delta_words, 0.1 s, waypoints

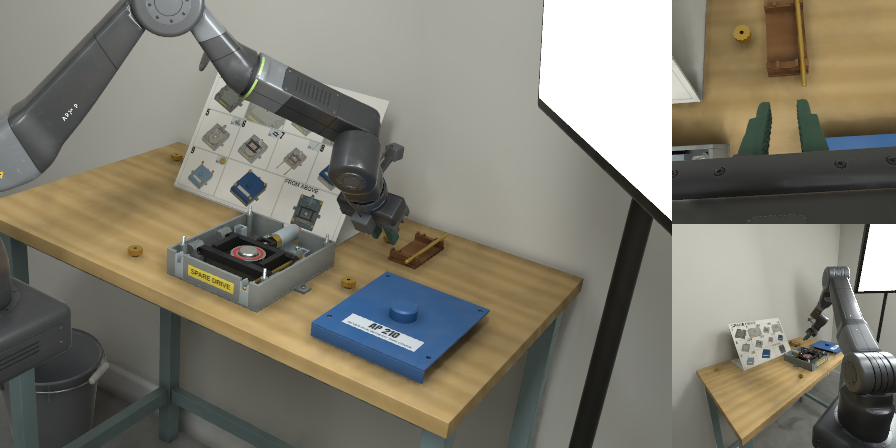R 146 629 1384, 33 77 55, 84 2 -54, 24. Base. Camera 716, 4 41 91, 100 -9 0

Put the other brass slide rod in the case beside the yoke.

R right 43 down 17 away 28 tipaway 0 B500500500
